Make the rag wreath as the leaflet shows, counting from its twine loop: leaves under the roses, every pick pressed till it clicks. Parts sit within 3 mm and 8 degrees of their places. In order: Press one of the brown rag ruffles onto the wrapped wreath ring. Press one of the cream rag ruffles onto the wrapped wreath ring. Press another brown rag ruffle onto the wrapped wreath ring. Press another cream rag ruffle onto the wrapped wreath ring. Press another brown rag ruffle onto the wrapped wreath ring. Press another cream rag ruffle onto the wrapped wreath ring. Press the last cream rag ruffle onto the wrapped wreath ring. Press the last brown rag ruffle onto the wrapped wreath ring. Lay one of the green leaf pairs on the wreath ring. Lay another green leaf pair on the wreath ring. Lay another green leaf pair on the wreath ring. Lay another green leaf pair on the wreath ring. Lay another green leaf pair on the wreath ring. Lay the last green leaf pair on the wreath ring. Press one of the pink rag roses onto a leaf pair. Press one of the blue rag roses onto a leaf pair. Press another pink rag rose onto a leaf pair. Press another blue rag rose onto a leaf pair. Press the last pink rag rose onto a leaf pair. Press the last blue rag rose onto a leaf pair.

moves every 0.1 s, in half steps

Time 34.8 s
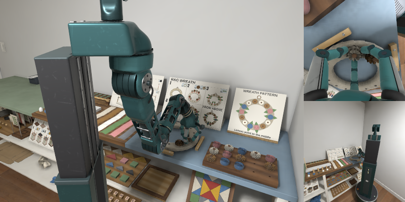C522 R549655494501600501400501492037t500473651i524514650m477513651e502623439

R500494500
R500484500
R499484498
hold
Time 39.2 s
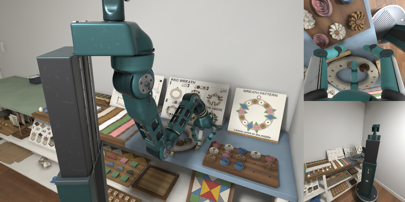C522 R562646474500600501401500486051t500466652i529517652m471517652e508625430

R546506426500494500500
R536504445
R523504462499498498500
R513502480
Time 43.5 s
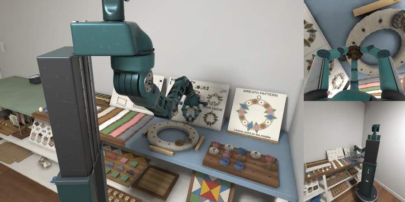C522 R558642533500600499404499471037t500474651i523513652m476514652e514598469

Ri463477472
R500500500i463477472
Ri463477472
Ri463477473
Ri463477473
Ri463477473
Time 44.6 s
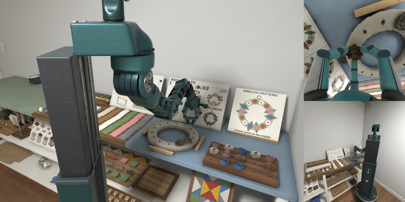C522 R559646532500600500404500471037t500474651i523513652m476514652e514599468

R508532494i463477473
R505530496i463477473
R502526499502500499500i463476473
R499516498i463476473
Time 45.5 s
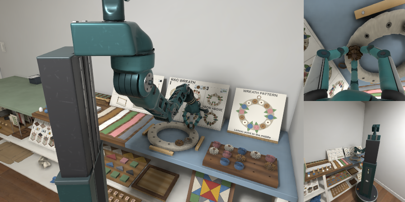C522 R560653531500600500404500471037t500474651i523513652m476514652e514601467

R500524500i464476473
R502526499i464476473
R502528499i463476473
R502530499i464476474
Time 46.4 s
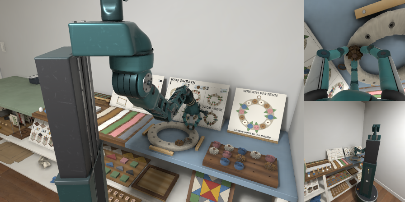C522 R560655531501600501404501471037t500474651i523513651m476514651e514600467

R502496499
R502488499
R502486499
hold
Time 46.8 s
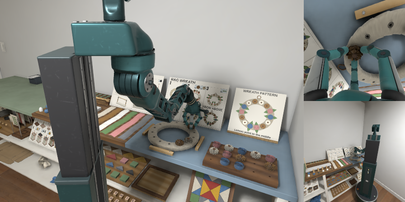C522 R560654531500600500404500471037t500474651i523514652m476514651e514601466

hold
hold
hold
R500508500t500524489i470483482m529483483
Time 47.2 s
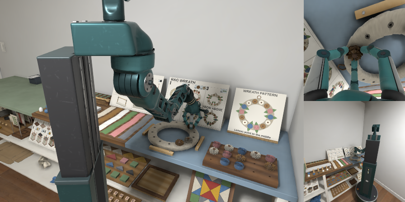C522 R560653531501600500404501471037t500474651i523514652m476514651e514601466

R500516500t500508497i489493496m511494496
R499514498t500499500i500500501m500500501
R499502498t500499500i501500500m499500500
R500488500t500499500i501501500m499501500
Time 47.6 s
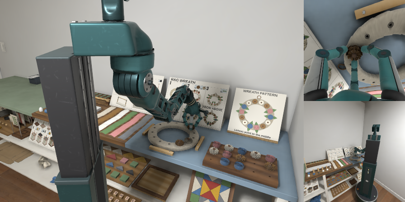C522 R560654531500600500404500471042t500471652i525515652m474515652e514600467

R503470498t500499499i502501499m499501499
R513452487500502500500t500497499i503502499m497502499
R527448469500506500500t500497500i504502500
R554466446498506501500t500497501m497502501
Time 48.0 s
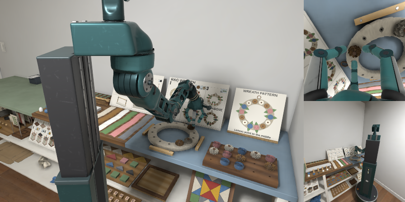C522 R564645527501600501404501474048t500468651i528516652m472516651e516601466

R576490428498506501500t500497501i502501501
R587504420500506500500
R586506418500508500500
R586504418500508500500
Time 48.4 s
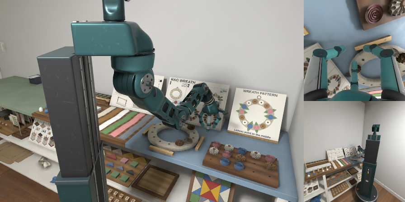C522 R583645509500600500402500479052t500466652i530517653m470517653e524604457

R584502420500506500500
R584504420500506500500m499500500
R586504418500508500500
R586504418500508500500
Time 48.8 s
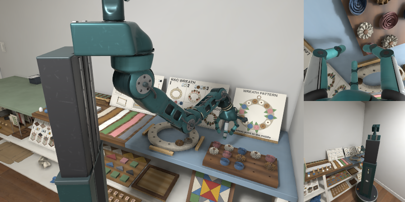C522 R601646492499600500401499484052t500466652i530517653m470517653e533603449

R586504418500506500500
R584502420499506498500
R583502421499508498500
R578502427
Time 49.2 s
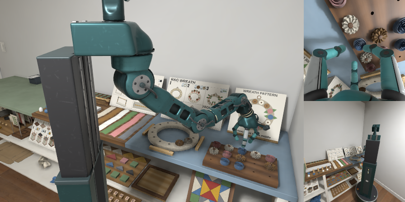C522 R619647474499600500401499489052t500466652i530517653m470517653e543598441

R568502435502506499500
R552502450
R534502466499504498500
R518500484499502498500
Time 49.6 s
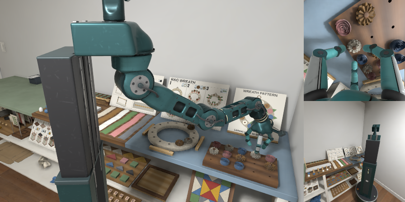C522 R629647464499600500400499492052t500466652i530517653m470517653e551592437

hold
hold
hold
hold
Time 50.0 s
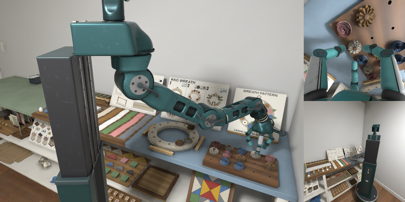C522 R630647464500600500400500492052t500466652i530517653m470517653e552591436

R499516498
R497532500
R497540500
R500536500
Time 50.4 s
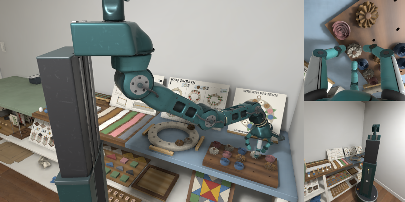C522 R629653464500600500400500492052t500466652i530517653m470517653e551592436

R500522500
R500508500
hold
R500500500
hold
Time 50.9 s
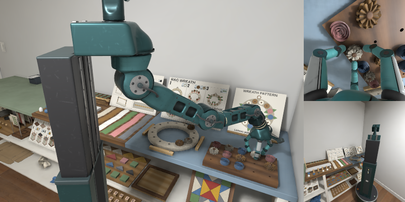C522 R629656464500600500400500492052t500466652i530517653m470517653e551592436

Rt500502501i497498500m503498500
Rt500507501i495497500m508496500
R500502500t500510500m505497500
Rt500506500i495497500m505497500
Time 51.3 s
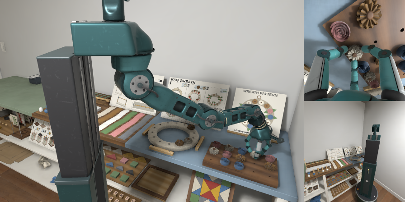C522 R629656464500600500400500492042t500472653i526515653m474515653e551591436

R500502500t500502499i498499499m502499499
Rt500513494i484491492m517490492
R500498500t500525488i470483483m530482482
R500482500t500532482i462478474m539478473
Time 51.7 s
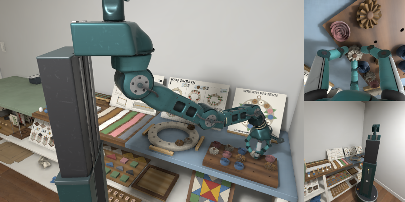C522 R629656464500600500400500492038t500473652i524514652m476514652e552591436

R500464500t500532482m539478472
R499442498
R494430505500498500500
R470438530500494500500t500531483
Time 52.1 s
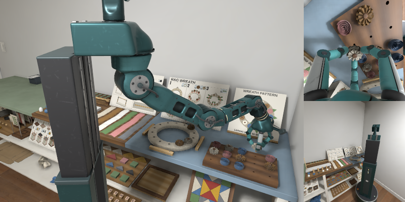C522 R628643465501600500400501491037t500474652i523514651m476514652e551592436

R440458559500492500500
R422480576498494501500
R418496581498496501500
R420502582500496503500
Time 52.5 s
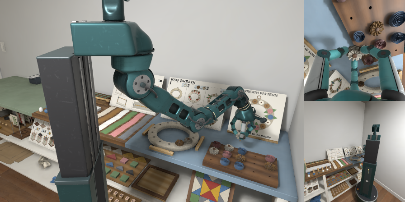C522 R614639479501600500401501487037t500474652i523514651m476514652e542599443

R418504581501494502500
R418504581500494500500
R417506579498494501500
R418504581498494501500
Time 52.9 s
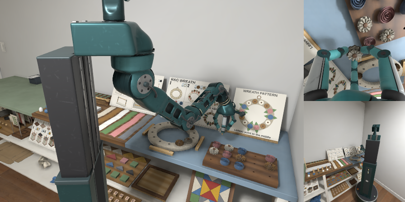C522 R594640499500600500402500482037t500474652i523514651m476514652e532602451

R418504581500494500500
R418504581501494502500
R418504581501494502500
R418504581500494500500
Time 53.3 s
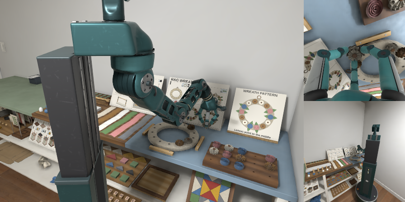C522 R579641515500600500402500478037t500474652i523514651m476514652e524601460

R418504581500494500500
R418502581501496502500
R420504580501496502500
R427504572500494500500
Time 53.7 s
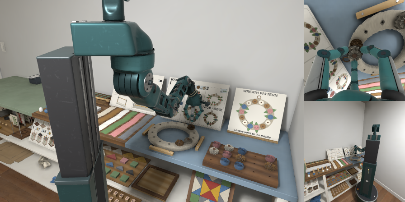C522 R559642535500600500403500474037t500474652i523514651m476514652e516596470

R437502562500494500500
R453500547
R467500533
R482500516i463480474
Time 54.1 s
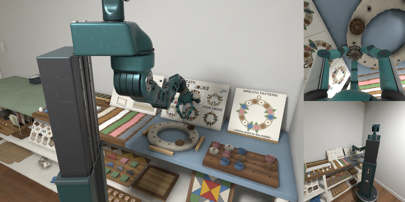C522 R550642544500600500404500472037t500474652i523514651m476514652e511589477

Ri463480474
Ri463480474
Ri463480474
R502500499500498500500i463480474
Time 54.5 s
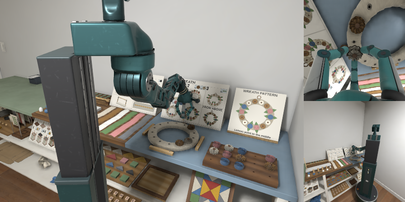C522 R549642544500600500404500472037t500474652i523514651m476514652e510589477

Ri463480474
R500500500i463480474
Ri463480474
R500502500i463480475
R506514495i463480475
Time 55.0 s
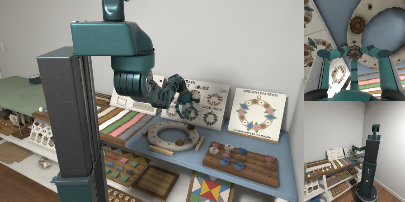C522 R550643544500600500404500471037t500474652i523514651m476514652e510589477

R511528491i462480474
R513534490502502499500i462480474
R511532494i462481475
R506530498i462481475
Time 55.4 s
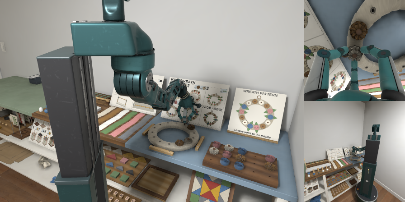C522 R552650542500600500404500472037t500474652i523514651m476514652e511591476

R502528499i462481475
Ri462481475
R500504500i462481475
Ri462481475
Ri462481475
R500502500i462481475
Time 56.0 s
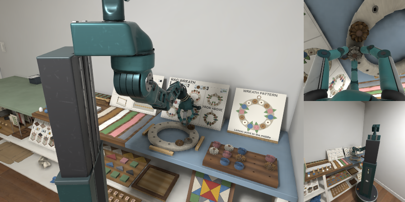C522 R552653542500600501404501472037t500474652i523514651m476514652e511590476

R500514500i462481475
R500526500i462481475
R500526500i462481475
R500526497i462481475
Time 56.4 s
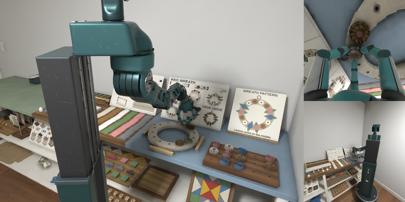C522 R552655543501600501404501472037t500474652i524514651m476514651e512589476

R502530499i462481475
R502532499
hold
R502528499
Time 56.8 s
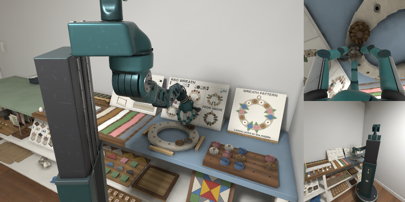C522 R552655543501600502404501472037t500474651i524514651m476514651e512588477

R502518499
R502508499
R502496499
R502488499
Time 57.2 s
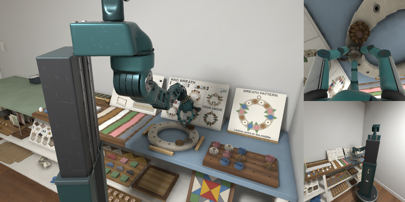C522 R552655542500600501404500472037t500474651i524514651m476514651e511590476

R500486500
hold
R499494498
hold
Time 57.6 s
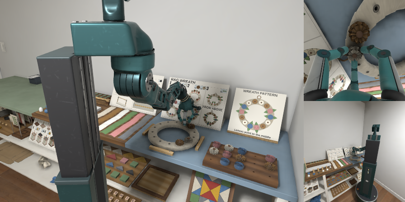C522 R552653542501600501404501472037t500474651i524514652m476514651e511591476

Ri463478474m538478474
hold
hold
hold
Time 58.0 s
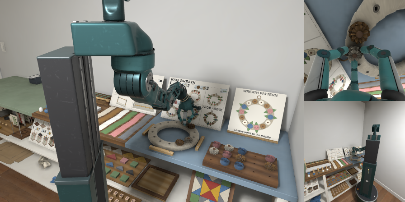C522 R552653543501600501404501472037t500474651i524514652m476514652e511591476

R499510498t500517493i479488490m521488490
R499518498t500501500i499500500m501500500
R499512498t500499500i501500500m499500500
R500504500t500499500i501501500m499501500
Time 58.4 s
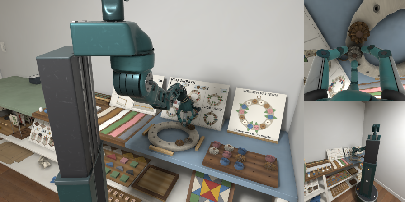C522 R552655542501600501404501472041t500472652i525515652m475515652e511590476

R500490500t500499500i501501500m499501500
R502470499t500498500i502501500m499501500
R505452491500506500500t500495500i504502500m496502500
R513448475500514500500
